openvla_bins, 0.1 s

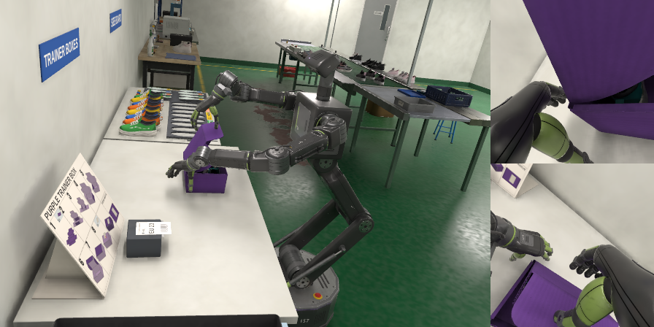R -169 -158 1757, 1 92 38, -98 8 -17, 69, tips 15 5 124, 21 89 125, 4 89 125, -13 90 121, -28 90 109. L -271 79 1751, -23 84 49, 68 50 -54, 96, tips 15 13 123, 21 -106 124, 4 -106 125, -12 -107 122, -28 -104 102. Base. Camera 839, 12 -91 -39

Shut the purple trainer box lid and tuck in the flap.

128 128 128 128 128 128 186 128 128 128 128 128 128 128 128 128 128 128 128 128 128 128 133 130 133 128 128 128 255 128 128 128 128 128 128 128 128 128 128 128 128 128 128 128 128 128 128
